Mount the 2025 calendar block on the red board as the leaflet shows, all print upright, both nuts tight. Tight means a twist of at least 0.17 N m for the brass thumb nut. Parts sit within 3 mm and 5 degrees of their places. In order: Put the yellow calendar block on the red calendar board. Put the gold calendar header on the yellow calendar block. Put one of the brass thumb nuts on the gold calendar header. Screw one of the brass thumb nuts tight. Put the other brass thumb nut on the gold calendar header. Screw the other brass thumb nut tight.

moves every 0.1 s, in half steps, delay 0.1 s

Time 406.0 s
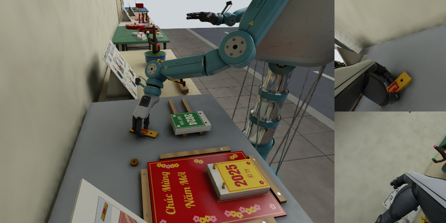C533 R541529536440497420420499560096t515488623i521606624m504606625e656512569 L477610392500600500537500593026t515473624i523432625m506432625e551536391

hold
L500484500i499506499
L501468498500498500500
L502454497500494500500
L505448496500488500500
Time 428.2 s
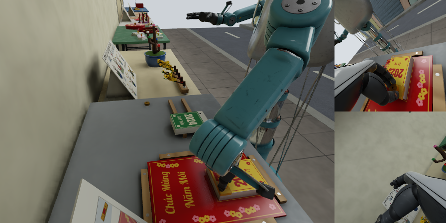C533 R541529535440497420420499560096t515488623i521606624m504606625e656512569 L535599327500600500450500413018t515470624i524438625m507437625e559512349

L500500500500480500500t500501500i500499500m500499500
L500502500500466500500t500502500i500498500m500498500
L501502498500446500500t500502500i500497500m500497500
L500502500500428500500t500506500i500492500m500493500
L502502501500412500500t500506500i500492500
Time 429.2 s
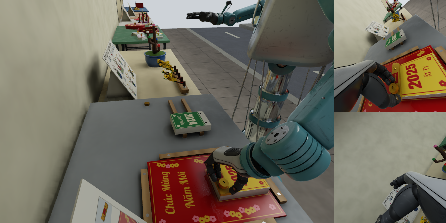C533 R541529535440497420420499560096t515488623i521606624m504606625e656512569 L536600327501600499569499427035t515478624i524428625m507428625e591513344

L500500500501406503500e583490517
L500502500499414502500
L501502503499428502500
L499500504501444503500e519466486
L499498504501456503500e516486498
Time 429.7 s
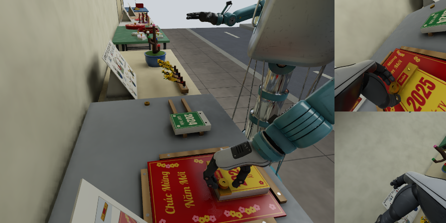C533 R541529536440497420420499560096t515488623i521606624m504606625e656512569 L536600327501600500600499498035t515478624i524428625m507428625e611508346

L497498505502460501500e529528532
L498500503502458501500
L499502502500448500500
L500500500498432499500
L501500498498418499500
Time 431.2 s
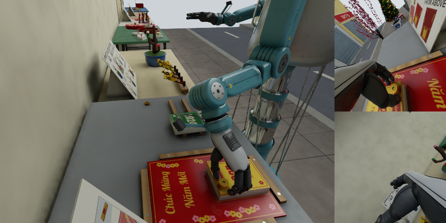C533 R541529536440497420420499560096t515488623i521606624m504606625e656512569 L535599327499600500431499573035t515478624i524428625m507428625e577544394

L497498501501394498500
L498498499501396498500
L498498499501408498500
L497498501501424498500
L497498501500444500500
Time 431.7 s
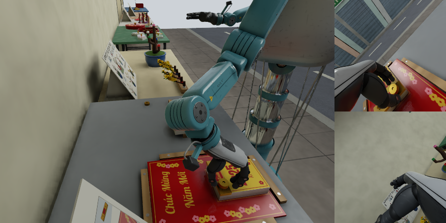C533 R541529535440497420420499560096t515488623i521606624m504606625e656512569 L535600327500600500401500489035t515478624i524428625m507428625e551534383

L498498499500462500500
L498500499500480500500
hold
L500500500
hold
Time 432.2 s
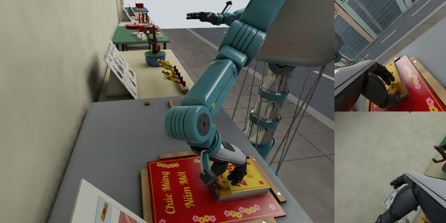C533 R541529536440497420420499560096t515488623i521606624m504606625e656512569 L535599327500600500406500465035t515478624i524428625m507428625e547528376

Lt500497500i500502500m500503500
Lt500492500i500508500m500508500
Lt500488500i500511500m500512500
Lt500499500i500501500m500501500
Lt501494499i500502500m499502499
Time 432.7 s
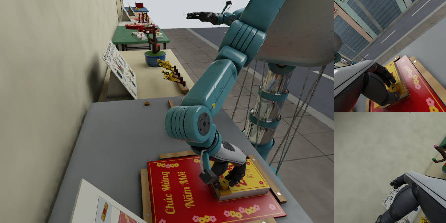C533 R541529536440497420420499560096t515488623i521606624m504606625e656512569 L535599327500600500406500466020t515471624i524436625m507436626e547528376

Lt501489497i499503499m499504498
L500500500500502500500t501485496i499507498m499508497
L500500500500512500500t501491498i499503499m500504499
L502500501500524500500i500503499m500505499
L502500501500542500500
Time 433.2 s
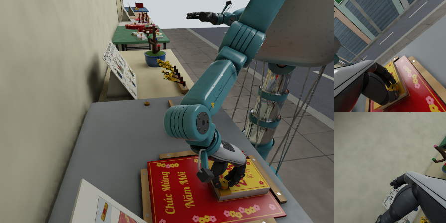C533 R541529535440497420420499560096t515488623i521606624m504606625e656512569 L535599327500600500404500472018t516469624i523437625m506436625e547529377

L500500500500560500500
L501500498500582500500t499489497i499503499m500505498
L501500498500600500500t499488496i499504499
L502500501500608500500t499487496i499505499m500506497
L502500501500608500500
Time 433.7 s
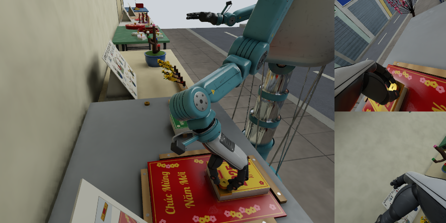C533 R541529536440497420420499560096t515488623i521606624m504606625e656512569 L535599327500600500409500541017t516469624i523437625m506437625e558539389

L502500501500608500500
L502500501500608500500
L503500499500608500500e626502488
L501500498501608503500
L501500498501608503500
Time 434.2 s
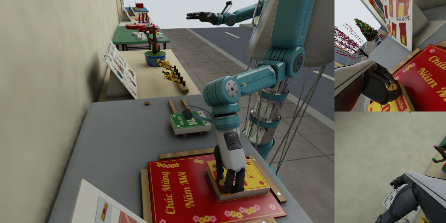C533 R541529536440497420420499560096t515488623i521606624m504606625e656512569 L535599327501600500487500599017t516468624i524437625m506437625e589545395

L501500498502608501500e613452424
L501500498502608501500
L499500497502608501500
L498500499503602502500
L498498499503596502500e508368341
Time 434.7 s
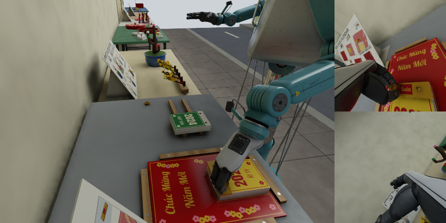C533 R541529536440497420420499560096t515488623i521606624m504606625e656512569 L535600328501600499577500564016t516468624i523438625m506436625e616531373

L499498497502572501500
L501500496502540501500
L499498497502522501500t499489497i500503499
L498498499502520501500
L498500499502520501500t498492497i500502499m500505498e460450459
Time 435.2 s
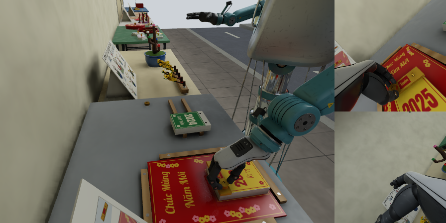C533 R541529536440497420420499560096t515488623i521606624m504606625e656512569 L536600328500600500598500521017t515468624i524438625m506436625e613506346

L499500497500518500500t498492498e464466471
L501500498499518497500e478484486
L499500497498520499500t499490497m500506498e497504501
L499498497500520500500t499488496i499504499
L498498499502520501500t499487496m500507498
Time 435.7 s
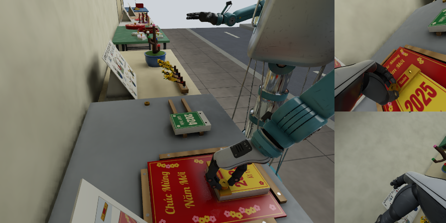C533 R541529536440497420420499560096t515488623i521606624m504606625e656512569 L536600327500600499600500503017t515469624i524437625m506436625e607499340

L498500499502520501500t499488496
L498500499500542500500e500552532
L498500499498572499500
L500500500500592500500
L498500499502602501500
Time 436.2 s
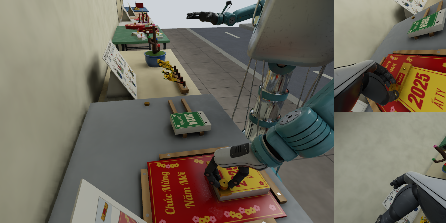C533 R541529536440497420420499560096t515488623i521606624m504606625e656512569 L536600327500600499592499461016t515468624i524437625m506436625e607511346

L497500501501608498500
L499502502501610498500
L499502502501610498500
L499500502499610497500
L499500502499602497500
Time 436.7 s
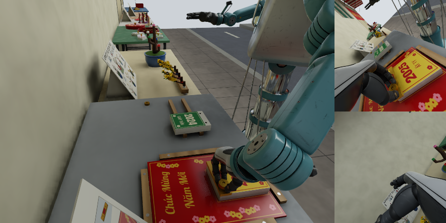C533 R541529535440497420420499560096t515488623i521606624m504606625e656512569 L536600327499600500517500401017t515469624i524438625m506437625e578513344

L497498501499588497500
L499498502499570497500
L499498502499550497500
L499498502501532498500
hold
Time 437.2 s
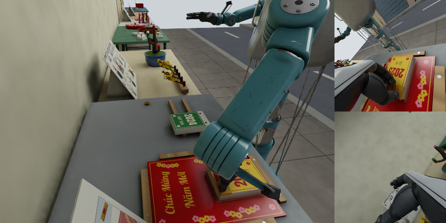C533 R541529535440497420420499560096t515488623i521606624m504606625e656512569 L535600327500600500453500412017t515469624i524438625m506437625e558512349

L499500502498504499500t498489497i500502499
Lt498491498i500502500m500505498
Lt498492498i500501500
hold
L500500500500498500500t499495499m500503499
L502500501500496500500t500499500i500500499m500501500
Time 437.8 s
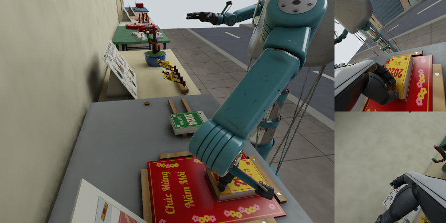C533 R541529536440497420420499560096t515488623i521606624m504606625e656512569 L535600327500600500450500413017t515469624i524437625m506436625e558512350

L502500501500488500500t500501500i500499500m500499500
L500500500500478500500t500501500i500498500m500498500
L500500500500462500500t500502500i500497501m500498500
L500500500500444500500t500502500i500497500m500497500
L502500501500426500500t500506500i500494500m500494500
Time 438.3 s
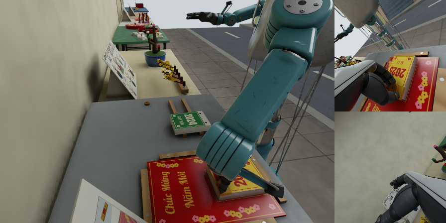C533 R541529536440497420420499560096t515488623i521606624m504606625e656512569 L535600327500600500466500406022t515471624i524435625m506434625e560512348

L502500501500408500500t500506500i500494500e599498470
L503500499499396502500m500496500
L503498499501394503500
L500498500501394503500t500501500
L500500500501392503500
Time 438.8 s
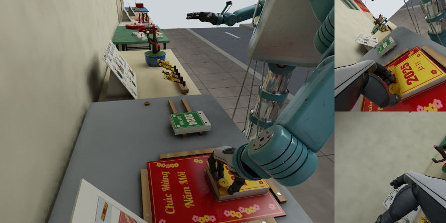C533 R541529535440497420420499560096t515488623i521606624m504606625e656512569 L536600327501600499548499412034t515478624i524429625m506428625e586513343

L500500500501396503500e601492517
L500498500499408502500
L502500501500416500500
L501502503499432502500
L499502504501450503500e512474489
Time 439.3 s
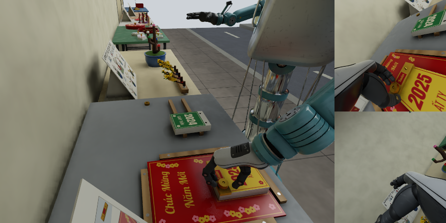C533 R541529536440497420420499560096t515488623i521606624m504606625e656512569 L536599327501600500599499483035t515478624i524429625m506428626e609509346

L497500505501460503500e514498504
L498498503502462501500
L499498502502460501500
L499500502500452500500
L500502500498434499500
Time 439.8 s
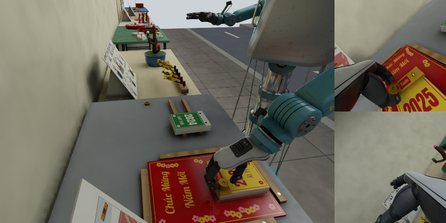C533 R541529535440497420420499560096t515488623i521606624m504606625e656512569 L535599327500600501597500524035t515478624i524429625m506428626e616511350

L499502497498418499500
L501502498498406499500
L502502501499398497500e441582617
L502502501498394499500e426558585
L498500499498392499500
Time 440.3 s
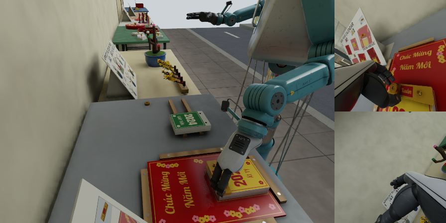C533 R541529536440497420420499560096t515488623i521606624m504606625e656512569 L535599327500600501553499585035t515478624i524429625m506428626e611537382

L498500499498392499500
L499500502499392497500e380522542
L497500501499394497500
L497500498499394497500
L497500501499394497500
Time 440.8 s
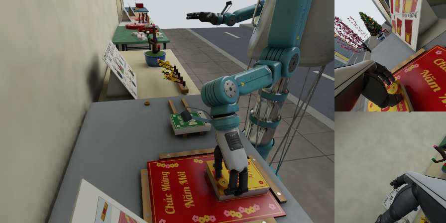C533 R541529536440497420420499560096t515488623i521606624m504606625e656512569 L535599327499600500458499591035t515478624i524429625m506428626e583545396

L497498501501394498500
L497498501501394498500
L497500498501394498500
L497500498501406498500
L497498501500422500500
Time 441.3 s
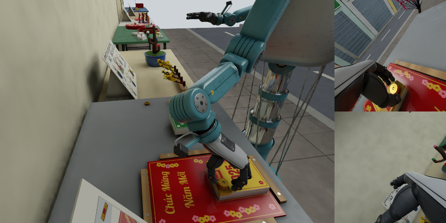C533 R541529536440497420420499560096t515488623i521606624m504606625e656512569 L535600327500600500401500514035t515478624i524429625m506428626e553536388

L499496502500442500500
L498498499500460500500
L498500499500480500500
hold
hold
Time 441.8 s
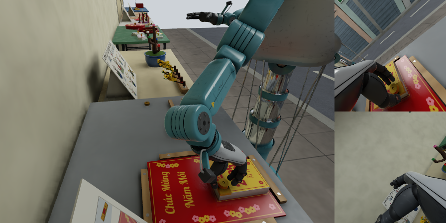C533 R541529536440497420420499560096t515488623i521606624m504606625e656512569 L535599327500600500406500466035t515478624i524429625m506428626e546528377

L500498500500500500500t500497500i500502500m500503500
Lt500492500i500507500m500508500
Lt500488500i500512500m500512500
Lt500496499i499502500m500502499
Lt501491498i499503499m500503498
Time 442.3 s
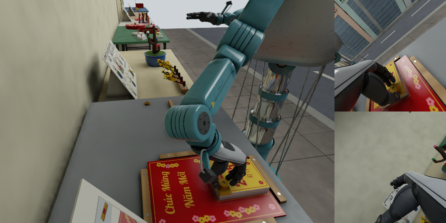C533 R541529536440497420420499560096t515488623i521606624m504606625e656512569 L535599327500600500406500466022t515471625i524435625m506435626e546528377

Lt501487496i499504498m500505497
Lt501486496
L503500499500510500500t501492498i500503499m500504499
L503500499500522500500
L501500498500540500500t500491498
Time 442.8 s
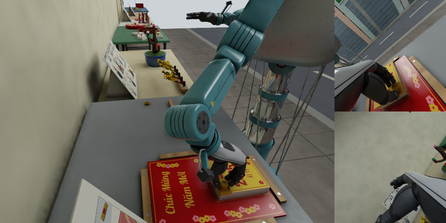C533 R541529535440497420420499560096t515488623i521606624m504606625e656512569 L535599327500600500404500471018t516469624i524437625m507436625e546528378

L500500500500560500500t500492498
L501500498500582500500
L501500498500598500500t500490497i499503499m499504498
L500500500500606500500t500489496i499504499m499505498e595550552
L500500500500608500500t500488496i499505499m500506498
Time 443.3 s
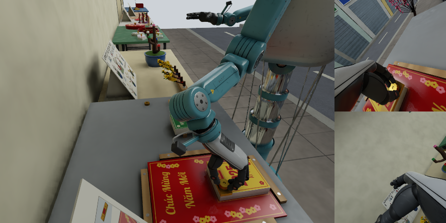C533 R541529536440497420420499560096t515488623i521606624m504606625e656512569 L535599327500600500408500539017t516469624i524437625m506436625e556538390

L500500500500608500500
L500500500499608502500
L500500500501608503500t499488497e628504492
L501500498501608503500
L499500497499606502500e630468431
